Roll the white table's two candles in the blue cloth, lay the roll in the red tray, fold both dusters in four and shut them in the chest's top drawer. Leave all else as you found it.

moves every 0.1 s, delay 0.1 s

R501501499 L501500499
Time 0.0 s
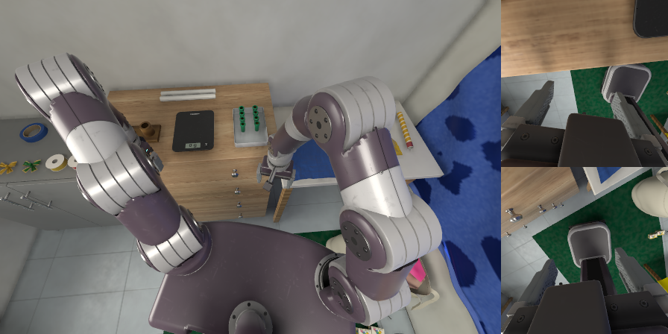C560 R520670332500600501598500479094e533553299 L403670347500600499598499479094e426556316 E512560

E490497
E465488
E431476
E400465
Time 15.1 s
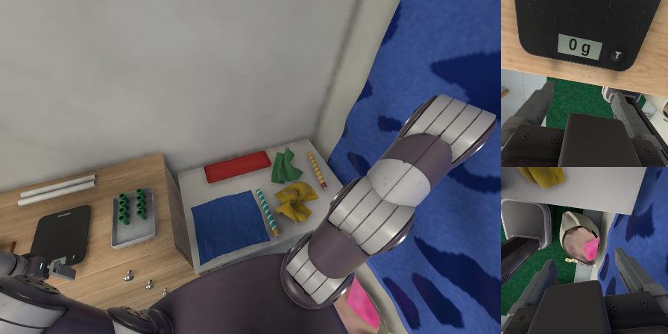C552 R599669331500600500579500561094e570554306 L355673275501600500594500535094e391559261 E480552

hold
hold
hold
hold
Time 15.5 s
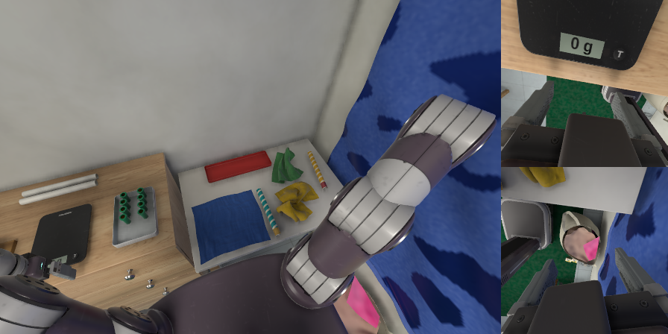C552 R599669332500600500579500561094e571554306 L355673276501600500594500534094e392559261 E480552

hold
hold
R500503499 L500500499
R500507500e499505499 Le504501498
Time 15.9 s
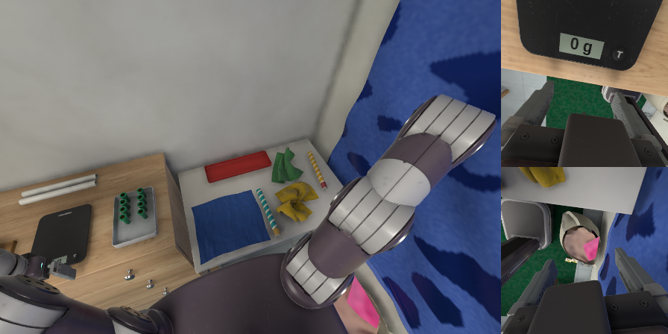C552 R599669332500600500579500561094e571554307 L355673276501600500594499534094e392559262 E480552

R500512500e499510499 Le507503497
R500515499e499514499 Le509505497
R501517499e499515499 Le510506497
R501519499e499518499 Le510507496
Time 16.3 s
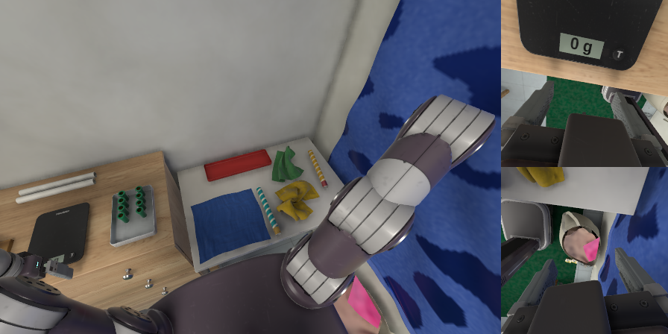C552 R599669332500600500579500561094e571554307 L355669276500600500594500535094e394557261 E480552

R500519500e499518499 Le510508496
R500519499e499518499 Le510508496
R500518499e499516499 Le509508496
R500516499e499514499 Le508507497
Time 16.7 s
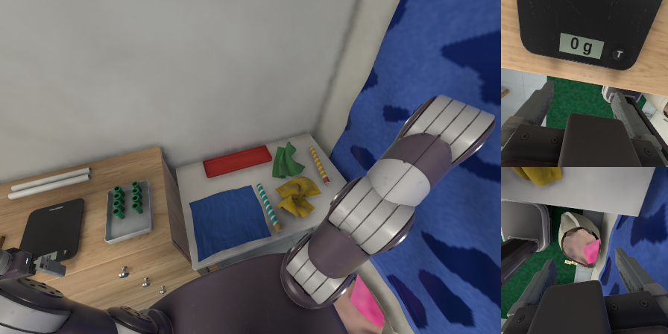C552 R599669332500600500579500561094e571555306 L355660276500600500594500534094e399552259 E480552

R500512500e499511499 L500501500e506506498
R500508500e499506499 L500502500e504504499
hold
hold
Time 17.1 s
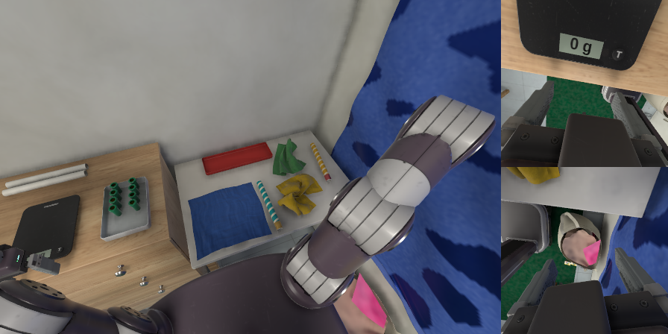C552 R599669332500600500579500561094e570554306 L355656276501600500594500534094e400550258 E480552

L500501499
hold
hold
R498505513502503501497
R496508528504505501493
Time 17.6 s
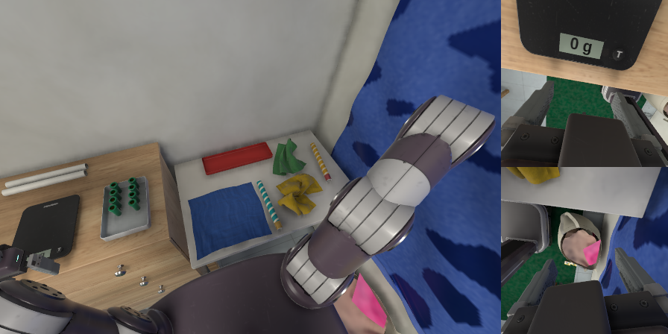C552 R599669332500600500579500561094e571554306 L355656276501600500594499534094e400550258 E480552

R495510536505506502500
R495510538505507502495
R495510540505507502500
R495510542506508502496
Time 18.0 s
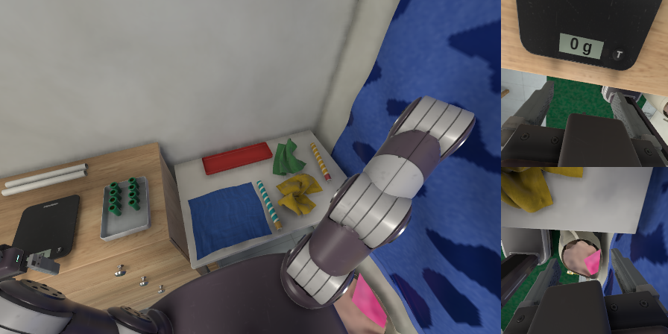C552 R597673348497600507585499553082e571560315 L355656276501600500594499534094e400550258 E480552

R494511545507509502500
R494512547507509503495
R494512548507508503500
R494511549507508502495
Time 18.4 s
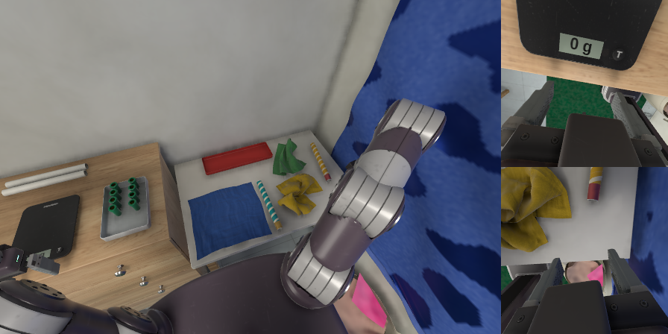C552 R594677367495599515591498542073e571569324 L355656276501600500594499534094e400550258 E480552

R494511548507509502500
R494511547507509502496
R494511546507508502500
R495510544507508502496
